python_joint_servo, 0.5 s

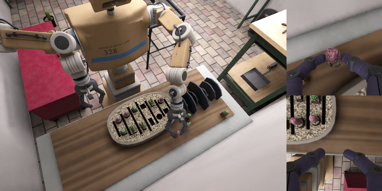R joints 150 35 -118 123 -70 29 -95, 367 -249 222, 24 0 -97, 0 -100 0, 31, tips 0 -24 146, 0 24 147. L joints 108 -2 -124 57 -38 2 -131, 654 54 109, 62 -22 -75, -34 -94 0, 25, tips 0 20 146, 0 -21 147. Torso joints 458. Base. Camera 725 -198 872, -40 23 -89, 46 89 3
right.servo_j([2.618, 0.605, -2.056, 2.148, -1.220, 0.504, -1.664])
right.gripper.move(0.031)
right.move_thumb(0.000, -0.024, 0.146)
right.move_index(0.000, 0.024, 0.147)
left.servo_j([1.885, -0.027, -2.170, 0.995, -0.669, 0.037, -2.278])
left.gripper.move(0.025)
left.move_thumb(0.000, 0.020, 0.146)
left.move_index(0.000, -0.021, 0.147)
torso.move(0.458)
base.move(0.000, 0.000, 0.000)

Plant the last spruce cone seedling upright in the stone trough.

right.servo_j([2.616, 0.603, -2.057, 2.145, -1.219, 0.503, -1.665])
right.move_thumb(0.000, -0.023, 0.146)
left.servo_j([2.029, -0.084, -1.983, 1.464, -1.122, -0.251, -1.632])
left.gripper.move(0.009)
left.move_thumb(0.000, 0.017, 0.145)
left.move_index(0.000, -0.017, 0.145)
